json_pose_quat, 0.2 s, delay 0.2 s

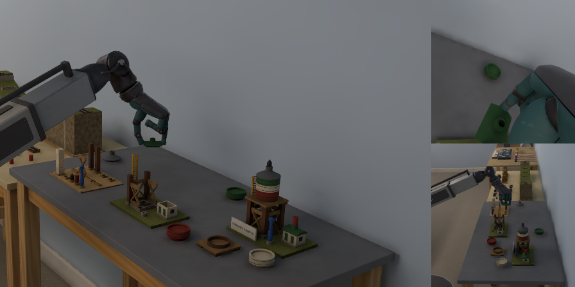R 734 -17 174, 0 0 -100, 80 -60 0, 24, tips 15 14 122, 15 75 123, 7 33 70, -8 29 64, -17 31 57. Base. Camera -386 -1318 678, 69 66 -28, 70 -71 5
{"arm": {"position": [0.734, -0.017, 0.174], "rotation": [0.001, -0.895, -0.447, -0.001], "gripper": 0.024, "thumb": [0.015, 0.014, 0.122], "index": [0.015, 0.075, 0.123], "middle": [0.007, 0.033, 0.070], "ring": [-0.008, 0.029, 0.064], "little": [-0.017, 0.031, 0.057]}, "base": [0.000, 0.000, 0.000]}

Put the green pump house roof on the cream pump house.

{"arm": {"position": [0.720, -0.052, 0.169], "rotation": [0.002, -0.951, -0.308, 0.002], "gripper": 0.009, "thumb": [0.015, 0.028, 0.120], "index": [0.016, 0.061, 0.122], "middle": [0.007, 0.033, 0.074], "ring": [-0.009, 0.029, 0.066], "little": [-0.016, 0.031, 0.061]}}
